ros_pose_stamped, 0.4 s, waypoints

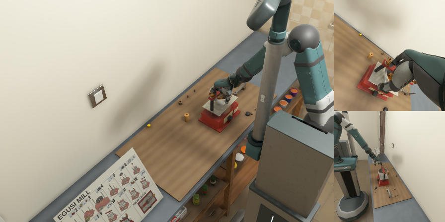R 108 478 248, 0 0 -100, 13 99 0, 42, tips 16 8 124, 14 86 125, 6 43 74. Base. Camera -890 -193 1378, 48 52 -71, 67 -74 -8
pose: {position: {x: 0.1085, y: 0.4776, z: 0.2476}, orientation: {x: 0.065, y: 0.998, z: 0.001, w: 0.000}}
gripper: {position: 0.0417}
thumb: {thumb_x: 0.0157, thumb_y: 0.0081, thumb_z: 0.1242}
index: {index_x: 0.0135, index_y: 0.0862, index_z: 0.1254}
middle: {middle_x: 0.0064, middle_y: 0.0432, middle_z: 0.0740}
base: {forward: 0.0000, left: 0.0000, turn_left: 0.000}

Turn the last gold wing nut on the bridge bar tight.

pose: {position: {x: 0.0928, y: 0.4832, z: 0.2473}, orientation: {x: 0.049, y: 0.999, z: 0.001, w: 0.000}}
gripper: {position: 0.0387}
thumb: {thumb_x: 0.0156, thumb_y: 0.0086, thumb_z: 0.1242}
index: {index_x: 0.0150, index_y: 0.0804, index_z: 0.1252}
middle: {middle_x: 0.0064, middle_y: 0.0433, middle_z: 0.0742}
